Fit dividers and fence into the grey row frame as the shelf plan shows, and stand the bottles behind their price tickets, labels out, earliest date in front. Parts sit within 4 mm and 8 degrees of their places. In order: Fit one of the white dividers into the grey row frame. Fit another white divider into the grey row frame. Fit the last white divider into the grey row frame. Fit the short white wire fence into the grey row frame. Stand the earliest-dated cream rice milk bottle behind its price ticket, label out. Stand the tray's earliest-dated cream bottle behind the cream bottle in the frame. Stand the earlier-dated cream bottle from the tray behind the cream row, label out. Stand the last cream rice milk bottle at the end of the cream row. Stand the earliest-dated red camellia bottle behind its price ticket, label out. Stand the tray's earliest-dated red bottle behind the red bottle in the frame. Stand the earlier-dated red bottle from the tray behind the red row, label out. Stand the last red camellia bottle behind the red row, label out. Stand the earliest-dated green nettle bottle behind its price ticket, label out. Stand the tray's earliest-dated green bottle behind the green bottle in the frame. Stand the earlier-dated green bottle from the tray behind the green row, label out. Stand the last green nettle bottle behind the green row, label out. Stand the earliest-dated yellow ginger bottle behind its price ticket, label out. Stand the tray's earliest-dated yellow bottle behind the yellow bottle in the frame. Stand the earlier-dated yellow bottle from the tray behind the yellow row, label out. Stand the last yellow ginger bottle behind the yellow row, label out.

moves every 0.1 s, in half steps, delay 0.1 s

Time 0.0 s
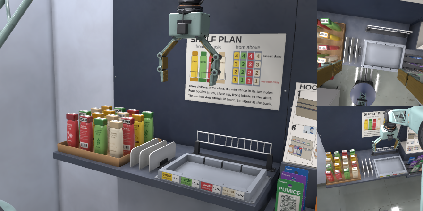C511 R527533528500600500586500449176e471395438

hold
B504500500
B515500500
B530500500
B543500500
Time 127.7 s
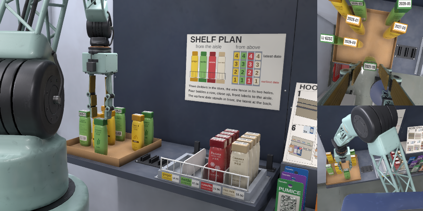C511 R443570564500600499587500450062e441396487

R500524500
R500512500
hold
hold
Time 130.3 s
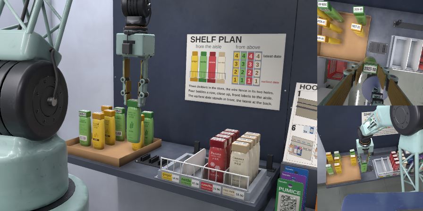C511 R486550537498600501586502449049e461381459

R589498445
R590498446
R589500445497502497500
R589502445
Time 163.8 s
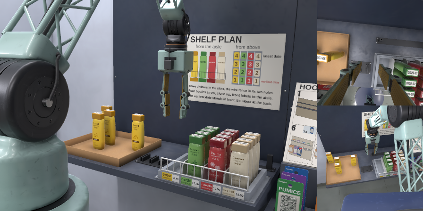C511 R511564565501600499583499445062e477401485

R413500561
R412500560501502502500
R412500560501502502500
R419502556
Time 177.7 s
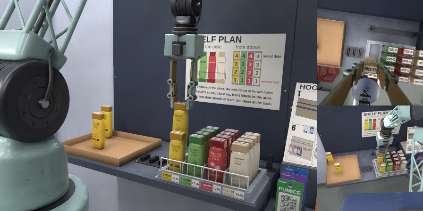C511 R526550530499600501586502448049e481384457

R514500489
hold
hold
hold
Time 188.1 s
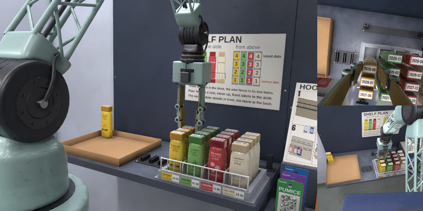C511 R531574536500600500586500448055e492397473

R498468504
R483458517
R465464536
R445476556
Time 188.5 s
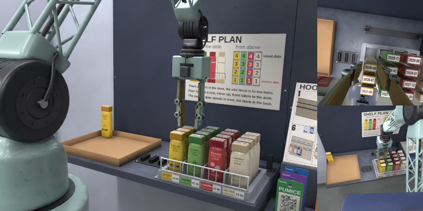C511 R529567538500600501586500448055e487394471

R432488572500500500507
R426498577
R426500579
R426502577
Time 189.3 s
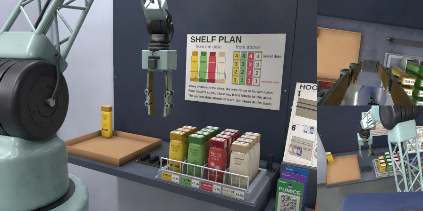C511 R498564570501600499585499448062e469402489

R426502577
R426500577
R426500577
R426502577
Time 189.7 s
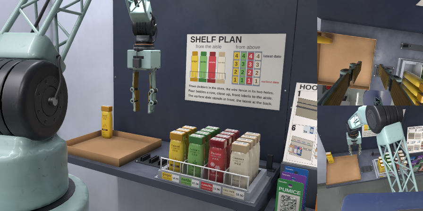C511 R482564587501600499585499448062e461408498

R427502578
R427502578
R427502578
R426502577
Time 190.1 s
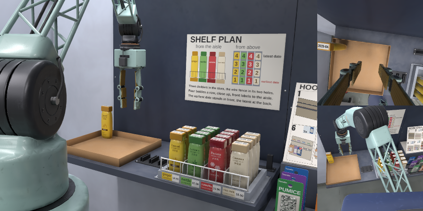C511 R466564604501600499585499448062e452417508

R427502578
R427502578
R426502577
R432502572
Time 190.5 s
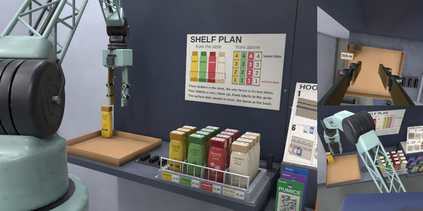C511 R449564621501600499585499448062e443428518

R441502564
R460502546
R476502528
R489500512
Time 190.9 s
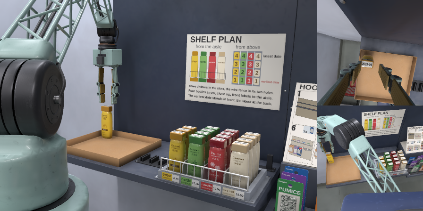C511 R438565633501600499586499448062e438437524

hold
R500500500501500502500
R503500500
hold
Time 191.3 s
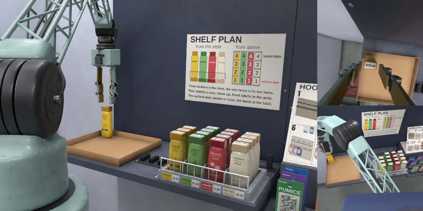C511 R437565634500600500586500448062e438437524

hold
hold
R500514500
R502530499
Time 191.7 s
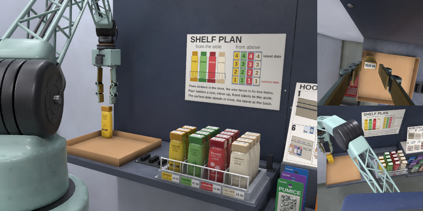C511 R437566634500600500586500448062e438437525

R502542499
R500538500500500500497
R500524500
R500510500
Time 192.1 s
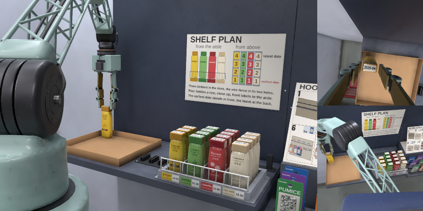C511 R437573634500600499586500448059e438440527

hold
R500500500500500500486
hold
hold
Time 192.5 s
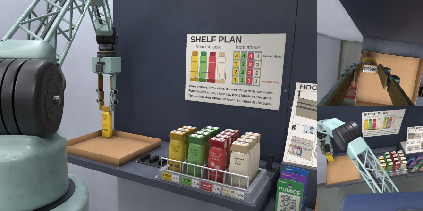C511 R437574634500600500586500448050e438440527

R500500500500500500492
hold
hold
R500486500500500500504
R500468500
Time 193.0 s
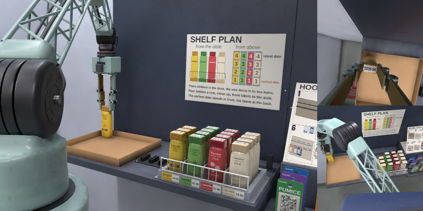C511 R437573634500600499586500448049e438440526

R500436500
R502412499
R512404490
R526416478
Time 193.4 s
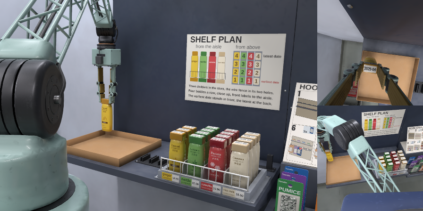C511 R438559634500600500586500448049e438433522

R548444461
R566472445
R577492434
R581496431
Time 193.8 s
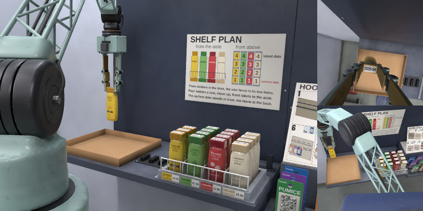C511 R452549622499600501586501448049e446420512

R581498431
R581500431
R582500430
R583498431
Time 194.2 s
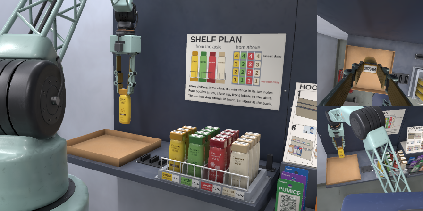C511 R467549609499600501586501448049e455411502

R582498433
R581500431
R581500431
R582500430
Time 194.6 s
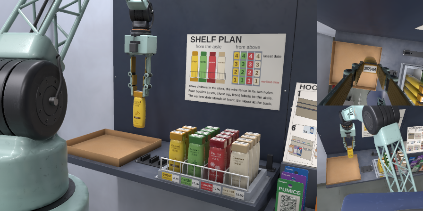C511 R485549594499600501586501448049e464404493

R582498433
R581500431
R581500431
R583500431
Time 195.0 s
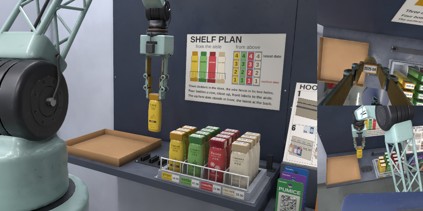C511 R503550578499600501586501448049e473399484

R583500431
R582500433
R581498431
R579500432
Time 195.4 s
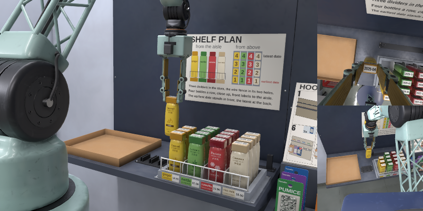C511 R521550563499600501586501448049e482395476

R574500436
R566500445
R546498462
R528498477
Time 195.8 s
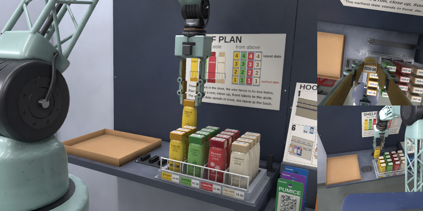C511 R537550549498600501585502448049e489394469

R511500491
R503500497
hold
hold
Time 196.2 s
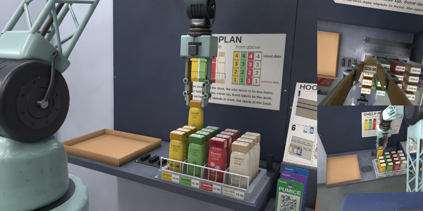C511 R538550548500600499586500448049e489394469

R499518498
R496540495
R495566491
R493576488
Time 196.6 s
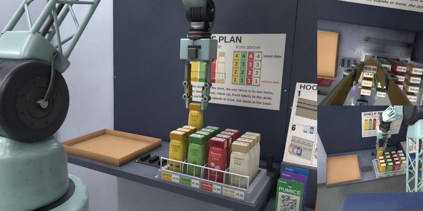C511 R538559547500600499586500448049e491396472

R494574489
R496558495
R499538498
R500524500500500500510
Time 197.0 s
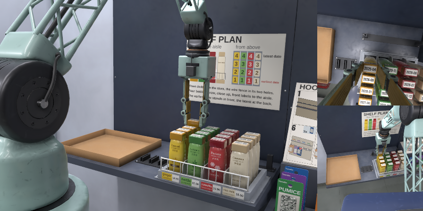C511 R537572546500600499586500448049e494402477

R499508498500500500506
hold
R500500500
hold
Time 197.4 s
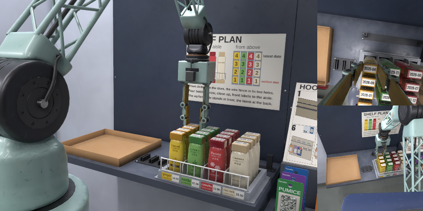C511 R537573546500600500586500448055e494402478

hold
hold
R500480500
R499456498
R498422494
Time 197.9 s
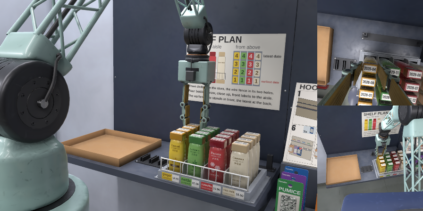C511 R537571546500600499586500448055e493400476

R495402491
R490396482500500500500
R487408477500500500540
R488434479498500501540
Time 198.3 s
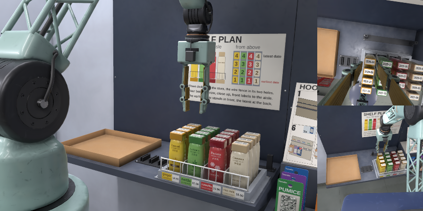C511 R535550543501600501586500448055e485389463

R491460486498500501540
R496484495498500501540
R499496498497500503540
R500502500498500501530
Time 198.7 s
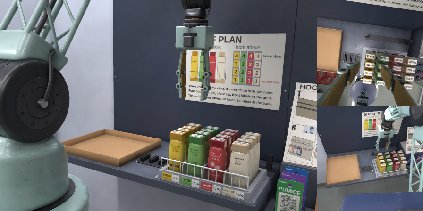C511 R533542540500600500586500448095e483387460

R500502500
hold
hold
hold
